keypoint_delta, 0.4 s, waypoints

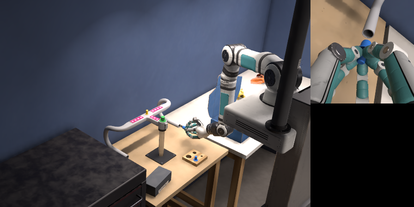R 230 1168 1873, -68 41 60, 72 28 63, 8, tips 0 -12 147, 12 -4 145, 7 9 146, -7 10 146, -12 -5 146. Base. Camera 1251, 2 47 88, 100 -4 0

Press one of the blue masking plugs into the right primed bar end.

R484505515504502505494498496t501513492i484506489m491485489r509484489l515504491 B500500500
